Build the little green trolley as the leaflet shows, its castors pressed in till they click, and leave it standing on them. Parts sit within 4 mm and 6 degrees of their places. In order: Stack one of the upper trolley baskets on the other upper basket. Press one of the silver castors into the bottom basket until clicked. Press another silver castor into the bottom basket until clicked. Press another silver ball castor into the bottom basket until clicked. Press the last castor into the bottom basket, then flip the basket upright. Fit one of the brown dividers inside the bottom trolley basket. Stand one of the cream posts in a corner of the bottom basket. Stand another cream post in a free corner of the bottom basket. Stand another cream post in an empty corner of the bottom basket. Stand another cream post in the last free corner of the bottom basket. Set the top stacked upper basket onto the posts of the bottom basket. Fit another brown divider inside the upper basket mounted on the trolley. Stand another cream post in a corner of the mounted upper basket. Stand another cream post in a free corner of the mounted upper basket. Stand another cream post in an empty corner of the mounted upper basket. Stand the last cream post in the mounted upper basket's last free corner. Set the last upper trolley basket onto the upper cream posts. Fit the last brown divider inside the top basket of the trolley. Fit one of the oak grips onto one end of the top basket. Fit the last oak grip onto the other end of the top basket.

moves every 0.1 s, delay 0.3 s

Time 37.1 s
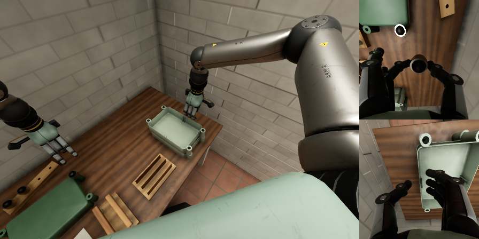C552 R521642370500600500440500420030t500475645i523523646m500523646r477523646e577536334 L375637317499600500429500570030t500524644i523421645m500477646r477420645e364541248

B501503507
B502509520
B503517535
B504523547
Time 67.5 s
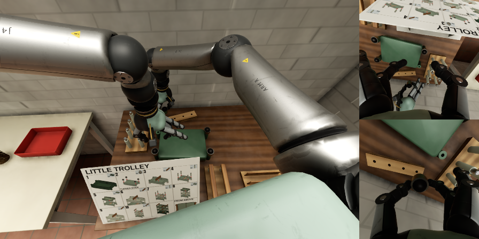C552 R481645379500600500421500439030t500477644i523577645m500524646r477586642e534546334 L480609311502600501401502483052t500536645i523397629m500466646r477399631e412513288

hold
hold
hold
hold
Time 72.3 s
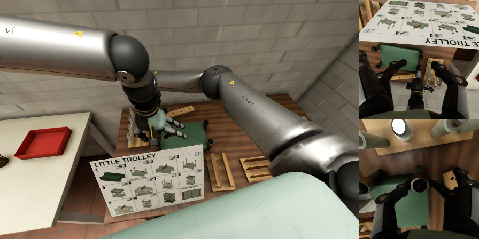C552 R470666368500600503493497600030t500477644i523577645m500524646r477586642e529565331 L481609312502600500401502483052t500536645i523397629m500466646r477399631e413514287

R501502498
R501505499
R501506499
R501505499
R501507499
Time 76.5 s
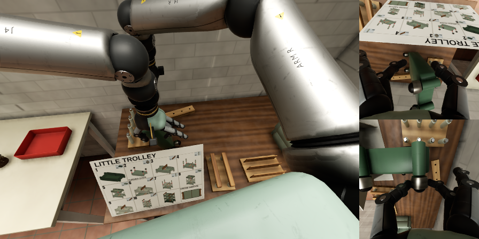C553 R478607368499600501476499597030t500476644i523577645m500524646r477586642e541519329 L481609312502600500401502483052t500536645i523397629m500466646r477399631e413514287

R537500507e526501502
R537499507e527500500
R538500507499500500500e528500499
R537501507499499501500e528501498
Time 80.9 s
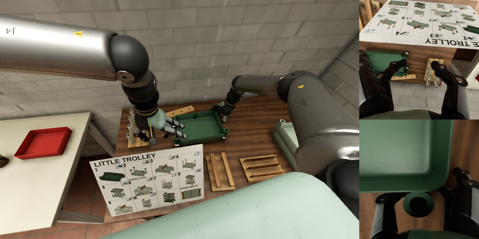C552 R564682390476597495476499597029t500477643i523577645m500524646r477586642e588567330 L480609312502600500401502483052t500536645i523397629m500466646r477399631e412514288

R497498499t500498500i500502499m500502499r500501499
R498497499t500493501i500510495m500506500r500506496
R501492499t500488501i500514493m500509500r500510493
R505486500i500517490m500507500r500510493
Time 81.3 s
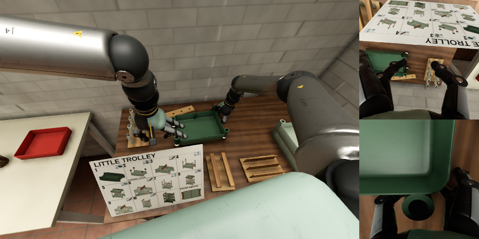C552 R564683390477597494476500597034t500475643i523577645m500526646r477586642e588568330 L480609312502600500401502483052t500536645i523397629m500466646r477399631e412514287

R510480501t500495500i500515490m500503500r500509493
R511476501t500499500i500511492r500507494
R505473500i500506495r500505495
R499471498i500503497r500504497
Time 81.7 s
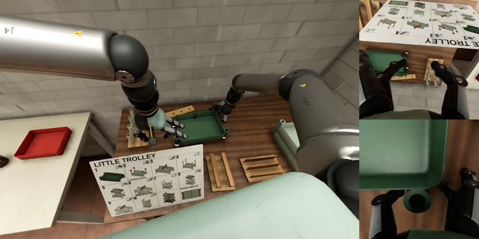C552 R566679390477597494476500597052t500465644i523593637m500534646r477596635e590564329 L480609312502600500401502483052t500536645i523397629m500466646r477399631e412514287

R495464497
R494456497i500504497
R493453496i500503498
R493454496i500503497
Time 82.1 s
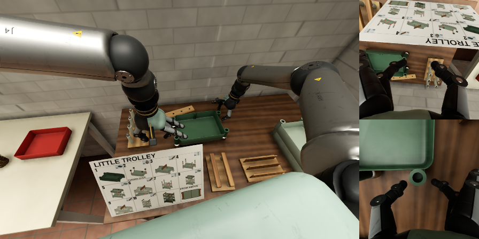C553 R567665390476597495476500597052t500464644i523599632m500534646r477602629e595556328 L480609312502600500401502483052t500536645i523397629m500466646r477399631e412514287

R495464497
R496475498
R497487499i500503497
hold
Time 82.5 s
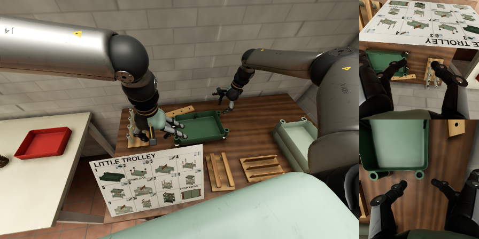C552 R564647390476597495476499597052t500464644i523601631m500534646r477603629e600547326 L480609312502600500401502483052t500536645i523397629m500466646r477399631e412514288

hold
R500498498
hold
R499494498e497496502 L499494498e501495500
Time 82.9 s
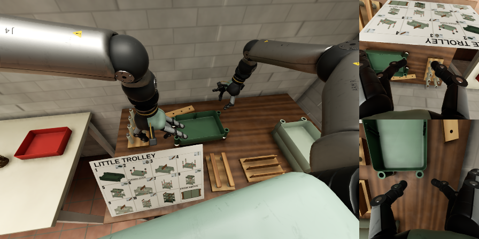C552 R564644390476597494476500597052t500464644i523600631m500534646r477603629e600546325 L480609312502600500401502483052t500536645i523397629m500466646r477399631e412514287

R499487498e497489502 L499487499e501487500
R499478499e497482502 L499480499e501481500
R500474498e497479502 L499475498e500479500
R500474498e497479502 L500474498e500478500
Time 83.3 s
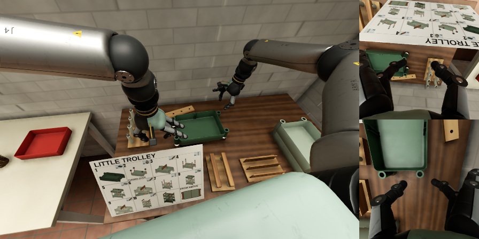C553 R564643389476597494476500597052t500464644i523600631m500534646r477603629e600544325 L480609311502600500401502483052t500536645i523397629m500466646r477399631e412512287

R499476499e497479502 L500476499e501479500
R499481499e496482502 L499481499e501482501
R499480499e496482502 L499481499e501482501
R499483498e497483502 L499483498e501483502
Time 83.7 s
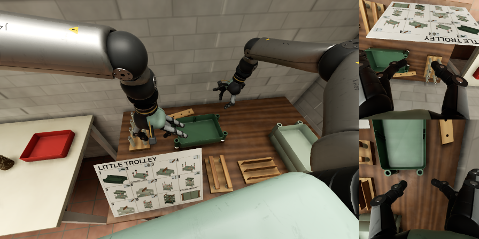C552 R564642390476597494476500597052t500464644i523600631m500534646r477603629e600544325 L480607312502600500401502483052t500536645i523397629m500466646r477399631e412512287

R499489498e496488503 L499489498e501488503
hold
hold
hold
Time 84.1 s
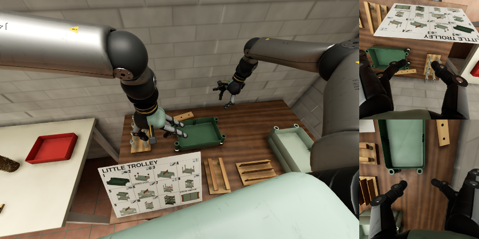C552 R564643389476597494476500597052t500464644i523600631m500534646r477603629e600545325 L480608312502600500401502483052t500536645i523397629m500466646r477399631e412513287

hold
hold
B501497496
B506489485
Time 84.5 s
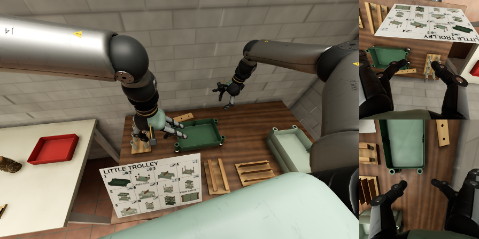C553 R564644389476597494476500597052t500464644i523600631m500534646r477603629e600546325 L480609312502600500401502483052t500536645i523397629m500466646r477399631e412514287

B512477468
B518466453
B521458443
B523453436
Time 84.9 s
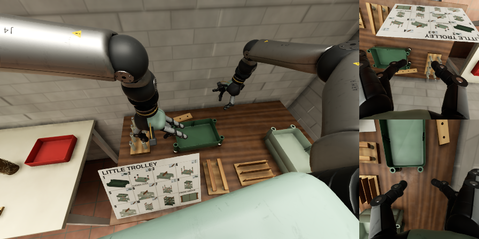C552 R565643390477597495476500597052t500464644i523600631m500534646r477603629e605546327 L481609312503600501401503483052t500536645i523397629m500466646r477399631e417514292

L502499498 B524451433
B523453435
B520459443
B515468455
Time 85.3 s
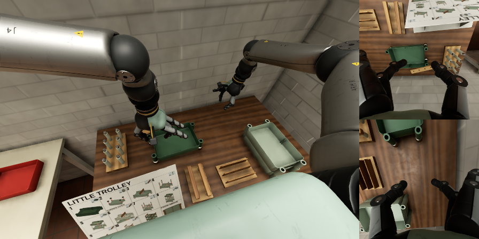C553 R564644389477597494476500597052t500464644i523600631m500534646r477603629e605545324 L480609311502600500401502483052t500536645i523397629m500466646r477399631e416514291

B510479470
B505491485
hold
hold
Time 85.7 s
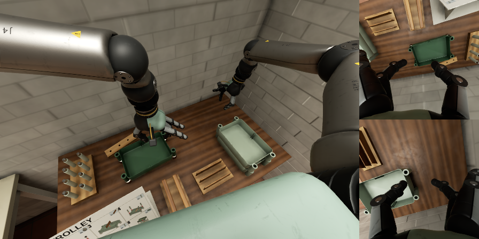C553 R563644388476597494476500597052t500464644i523600631m500534646r477603629e600545323 L479609311501600500401501483052t500536645i523397629m500466646r477399631e411513287

hold
hold
hold
hold
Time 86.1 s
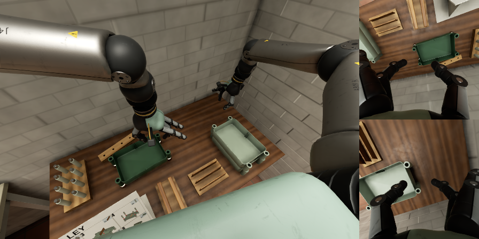C552 R564643390477597495476500597052t500464644i523600631m500534646r477603629e601545326 L480609312502600501401502483052t500536645i523397629m500466646r477399631e413514288

hold
hold
hold
hold
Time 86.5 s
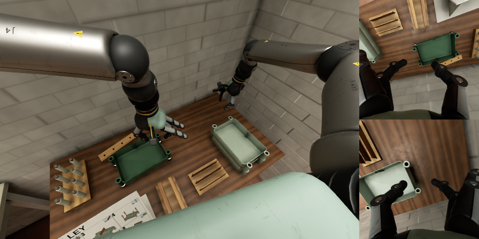C553 R563644389476597494476500597052t500464644i523600631m500534646r477603629e599546325 L480609311502600500401502483052t500536645i523397629m500466646r477399631e411514287

Rt500496502i500501499m500504501r500497502
Rt500484504i500493505m500516503r500489508
Rt500471503i500485510m500529502r500480513
Rt500467500i500479512m500531500r500477514
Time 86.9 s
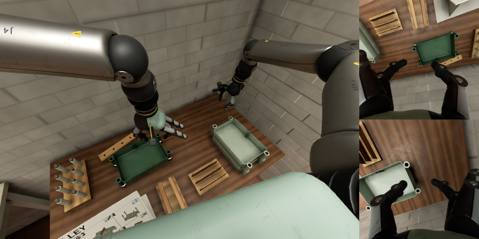C552 R564643390476597494476500597052t500464644i523600631m500534646r477602629e600546325 L480609312502600500401502483052t500536645i523397629m500466646r477399631e412514287

Rt500477498i500487507r500482510
Rt500484496m500513497
Ri500502498
Rt500495498i500504497m500504499
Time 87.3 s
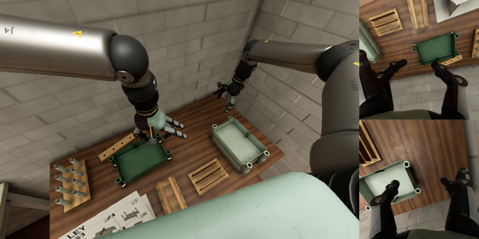C552 R564644389476597494476500597112t500435648i523579646m500565649r477581643e600546325 L480609312502600500401502483052t500536645i523397629m500466646r477399631e412514287

Rt500499499i500500498m500500499r500498500
R498501495501495500500t500504500i500497498m500495500r500495500
R497503490501488501500t500507500i500493498m500492500r500492500
R496506486502482502500t500509500i500492498m500490500r500490500
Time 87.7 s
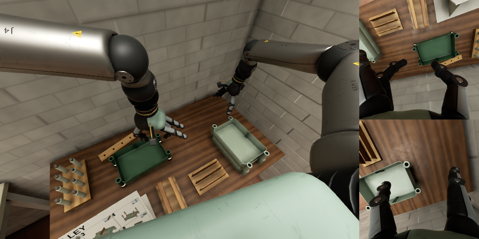C552 R564644389476597494476500597126t500426645i523573649m500574647r477574647e600546325 L480609312502600500401502483052t500536645i523397629m500466646r477399631e412514287

R495508483503477502500t500510500i500492499m500490500r500490500
R494510480503474502500t500508500i500491500m500490500r500490500
R494510480503473502500t500507500i500490500m500489500r500490500
R494510480503472502500t500506499i500489500m500489500r500489500
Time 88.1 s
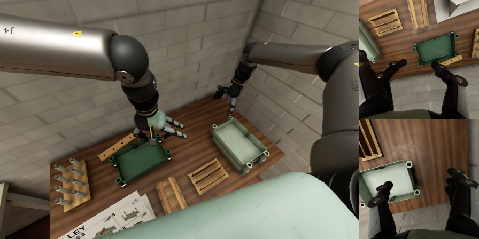C552 R563646385476597491457497590111t500434646i523564647m500563647r477564647e601546324 L480609312502600500401502483052t500536645i523397629m500466646r477399631e412514287

R494510480502472502500t500506499i500490500m500489500r500489500
R493510480502472503500t500507500i500490500m500489500r500489500e497510502
R494510480503472503500t500508500i500489500m500488500r500489500e500512500
R494510479503473502500t500509500i500489500m500488500r500489500e498505501
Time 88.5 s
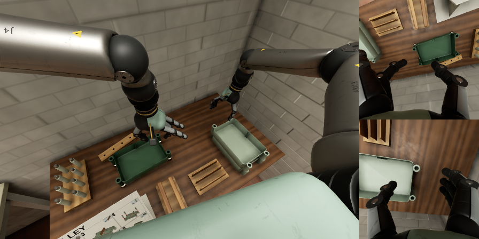C552 R560651377478596486424492564090t500442645i523552647m500550647r477551647e601546324 L480609312502600500401502483052t500536645i523397629m500466646r477399631e412514287

R494510479503472502500t500510500i500489500m500488500r500489500e498503503
R494510479503472502500t500510500i500489500m500489500r500488500e498506502
R494510480503473502500t500510500i500489500m500488500r500488500
R493510480503472503500t500509500i500488500m500488500r500488500
